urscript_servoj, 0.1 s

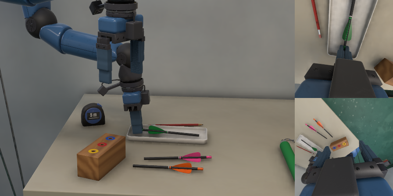R joints -21 51 52 0 -103 21, 663 7 284, 0 0 -100, 0 -100 0, 94. L joints 9 6 79 -3 -78 23, 483 290 22, 10 7 -99, 52 -85 0, 6. Torso joints 804. Camera 1335 -779 558, -58 76 -31, 79 61 1
servoj([-0.3649, 0.8986, 0.9030, -0.0001, -1.8019, 0.3648]) # right
rq_move(0) # right
servoj([0.1557, 0.0972, 1.3791, -0.0509, -1.3648, 0.3990]) # left
rq_move(239) # left
set_torso([0.804])

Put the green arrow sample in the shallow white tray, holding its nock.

servoj([-0.3649, 0.8982, 0.9041, -0.0001, -1.8024, 0.3649]) # right
rq_move(180) # left
